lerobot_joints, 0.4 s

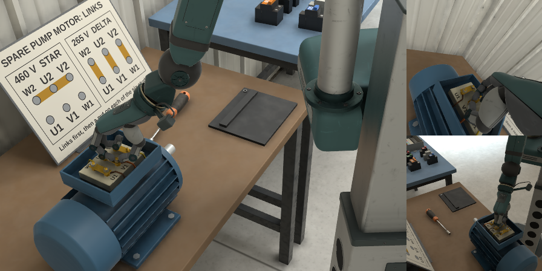R joints -93 44 116 -24 11, 12 558 203, -12 13 -98, 10 99 11, 1, tips 19 35 106, 19 58 108, 6 44 71. Torso joints 774. Base. Camera -720 337 868, 77 5 -64, 1 -100 -6
{"j1.pos": -92.7, "j2.pos": 44.3, "j3.pos": 115.9, "j4.pos": -24.4, "j5.pos": 10.7, "grip.pos": 1, "thumb_x.pos": 19.0, "thumb_y.pos": 35.3, "thumb_z.pos": 106.1, "index_x.pos": 18.8, "index_y.pos": 57.5, "index_z.pos": 108.2, "middle_x.pos": 6.5, "middle_y.pos": 44.4, "middle_z.pos": 70.7, "t1.pos": 774.0, "forward.pos": 0.0, "left.pos": 0.0, "turn_left.pos": 0.0}

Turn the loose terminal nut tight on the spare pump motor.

{"j1.pos": -92.6, "j2.pos": 44.4, "j3.pos": 115.9, "j4.pos": -24.4, "j5.pos": 10.8, "grip.pos": 4, "thumb_x.pos": 10.1, "thumb_y.pos": 33.4, "thumb_z.pos": 106.5, "index_x.pos": 27.3, "index_y.pos": 58.3, "index_z.pos": 108.0, "middle_x.pos": 6.5, "middle_y.pos": 44.4, "middle_z.pos": 70.0, "t1.pos": 774.0, "forward.pos": 0.1, "left.pos": 0.0, "turn_left.pos": 0.0}
